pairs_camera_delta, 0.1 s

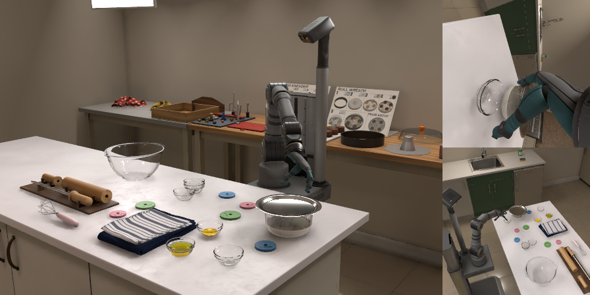R 247 131 1662, -42 89 -18, 66 17 -73, 81, tips 13 -16 100, 17 93 103, 3 95 102. Base. Camera 614, -2 -97 -24

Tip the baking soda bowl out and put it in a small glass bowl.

position x=-1 y=+22 z=-1 thumb thumb_x=+1 thumb_y=+0 thumb_z=+1 index index_x=+0 index_y=+3 index_z=-2 middle middle_x=+0 middle_y=+1 middle_z=+0
